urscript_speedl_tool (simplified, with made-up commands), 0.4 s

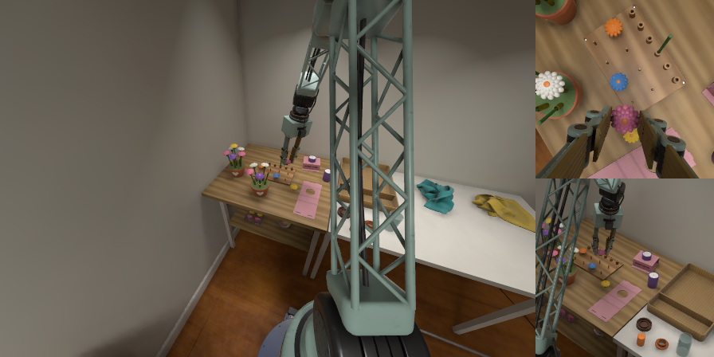R 113 556 831, -13 99 5, 87 9 48, 42. Base. Head -28 40. Camera 740, 0 64 77, 100 0 0

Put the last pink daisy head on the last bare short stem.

speedl(in_tool([-0.032, -0.117, -0.053, 0.10, 0.07, 0.68]), a=5)
rq_move(196)
set_base([0.000, 0.000, 0.000])
set_head([0.00, 0.00])
